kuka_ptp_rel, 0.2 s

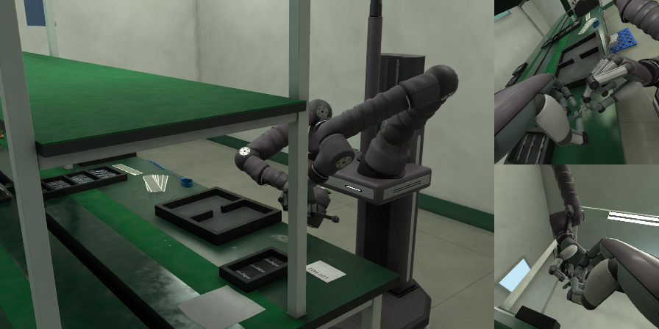R joints 24 105 46 115 -70 -83 -71, 541 218 92, 84 54 0, 1 0 100, 0, tips 17 32 121, 17 47 123, 7 38 65, -9 36 57, -23 36 52. L joints 53 36 58 109 -20 37 -55, 561 226 80, -3 -7 -100, -45 89 -5, 12, tips 16 -22 121, 16 -62 122, 7 -35 80, -9 -32 70, -22 -32 62. Torso joints 439. Camera 1544 1262 671, -58 -76 -29, -79 61 -2

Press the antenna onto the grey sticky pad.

R: SET_index({index_x 0.3, index_y -0.8, index_z -1.0})
L: PTP_REL {A1 -0.04, A2 0.10, A3 -0.10, A4 0.01, A5 -0.07, A6 -0.09, A7 -0.02}
L: GRIP(4.8)
L: SET_thumb({thumb_x 0.1, thumb_y -4.6, thumb_z -0.1})
L: SET_index({index_x -0.1, index_y 5.5, index_z -0.2})
